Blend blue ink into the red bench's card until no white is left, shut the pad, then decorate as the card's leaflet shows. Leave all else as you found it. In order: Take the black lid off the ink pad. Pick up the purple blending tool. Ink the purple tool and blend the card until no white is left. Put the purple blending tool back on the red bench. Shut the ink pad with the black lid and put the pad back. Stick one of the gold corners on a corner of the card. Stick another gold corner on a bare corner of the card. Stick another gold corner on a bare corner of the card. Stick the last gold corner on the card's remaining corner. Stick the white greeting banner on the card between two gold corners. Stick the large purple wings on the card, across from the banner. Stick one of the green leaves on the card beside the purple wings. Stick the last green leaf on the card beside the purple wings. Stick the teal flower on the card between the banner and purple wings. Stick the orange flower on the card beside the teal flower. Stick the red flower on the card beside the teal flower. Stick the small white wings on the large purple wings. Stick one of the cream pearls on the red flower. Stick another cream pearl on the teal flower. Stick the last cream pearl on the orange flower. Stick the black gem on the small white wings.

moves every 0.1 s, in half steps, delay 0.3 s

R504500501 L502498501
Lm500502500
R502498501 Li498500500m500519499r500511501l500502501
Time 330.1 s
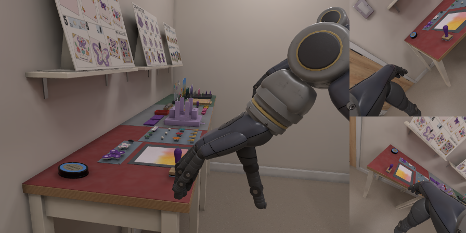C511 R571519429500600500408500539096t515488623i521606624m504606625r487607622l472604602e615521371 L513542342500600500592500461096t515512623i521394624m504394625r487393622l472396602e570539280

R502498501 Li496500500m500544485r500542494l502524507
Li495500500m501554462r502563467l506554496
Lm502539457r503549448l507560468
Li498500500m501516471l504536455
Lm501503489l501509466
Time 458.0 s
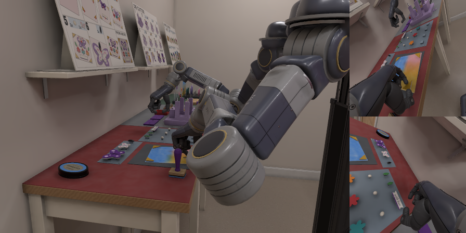C511 R482553544500600499408500461012t517528607i517567608m506543574r490540566l479539559e570536534 L509568443498600504552504415007t518469607i518439608m506455562r490457556l478458551e515529342

L502504499500502500500
L500512500500506500500
L500518500500506500500
L500518500500504500500
L501514498
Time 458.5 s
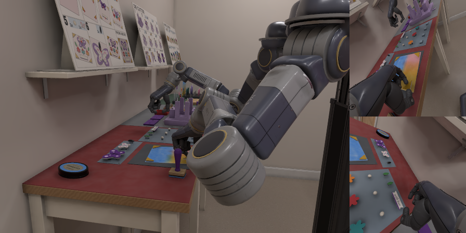C511 R482553544500600499408500461012t517528607i517567608m506543574r490540566l479539559e570536534 L510569443498600503551504414007t518469607i518439608m506455562r490457556l478458551e515529341

L501506498
hold
hold
L502502499t500498499i501503499
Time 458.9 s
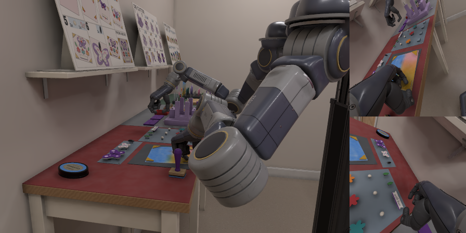C511 R482553544500600499408500461012t517528607i517567608m506543574r490540566l479539559e570536534 L509572444498600503549504413007t518469607i518439608m506455562r490457556l478458551e516530341

L502500499t500499500i500501500
L502496499t500502500i500498500
L502492499t500503500i500497500
L503488497497500497500t500505501i499494500m500500501r500500501l500500501
L504486493491500495500t500502500m500501505r500502504l500502504
L508492486482500490500i500498499m500502507r500501503l500501503
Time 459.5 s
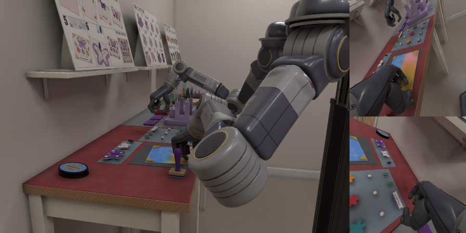C511 R482553544500600499408500461012t517528607i517567608m506543574r490540566l479539559e570536534 L509572444498600503549504413008t518470607i518438608m506455562r490457556l478458551e516530341

L510498482479500487500m500502508r500502506l501502505
L506504487484500491500m500500506r500500504l500500503
L504506493491500495500m500500504r500500504l500500503
L503508497r500500502l501500502
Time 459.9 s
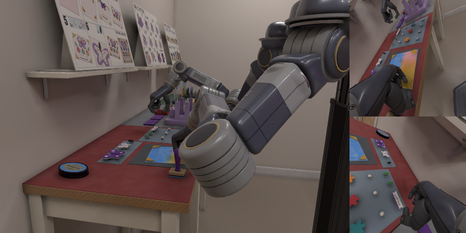C511 R482553544500600499408500461012t517528607i517567608m506543574r490540566l479539559e570536534 L511570441504600494549493413013t518472607i517433608m506456568r490458559l478460554e512527343

L502506499r500500502
L502504499m500500501
Lr500501501l500500501
Lr500501501
